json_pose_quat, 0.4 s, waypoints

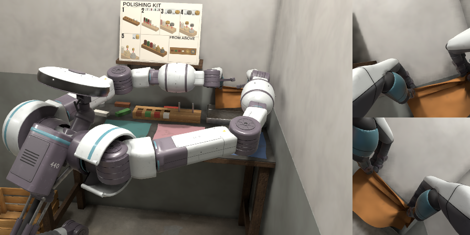R 1114 -336 969, 57 9 -81, 70 45 55, 0, tips 19 45 154, 26 64 155, 6 64 154. L 1042 -176 969, 59 5 -80, -69 -48 -54, 0, tips 21 -51 152, 29 -68 155, 6 -71 152. Base. Camera -566 -870 1582, 77 47 -43, 53 -85 3
{"right": {"position": [1.114, -0.336, 0.969], "rotation": [0.235, 0.486, 0.819, 0.194], "gripper": 0.000, "thumb": [0.019, 0.045, 0.154], "index": [0.026, 0.064, 0.155], "middle": [0.006, 0.064, 0.154]}, "left": {"position": [1.042, -0.176, 0.969], "rotation": [0.179, -0.821, 0.476, -0.258], "gripper": 0.000, "thumb": [0.021, -0.051, 0.152], "index": [0.029, -0.068, 0.155], "middle": [0.006, -0.071, 0.152]}, "base": [0.000, 0.000, 0.000]}

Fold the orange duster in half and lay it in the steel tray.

{"right": {"position": [1.121, -0.333, 0.963], "rotation": [0.242, 0.484, 0.817, 0.201], "thumb": [0.024, 0.072, 0.145], "index": [0.028, 0.046, 0.148], "middle": [0.007, 0.057, 0.151]}, "left": {"position": [1.049, -0.172, 0.962], "rotation": [0.186, -0.820, 0.474, -0.263], "thumb": [0.024, -0.068, 0.145], "index": [0.029, -0.053, 0.149], "middle": [0.007, -0.070, 0.152]}}
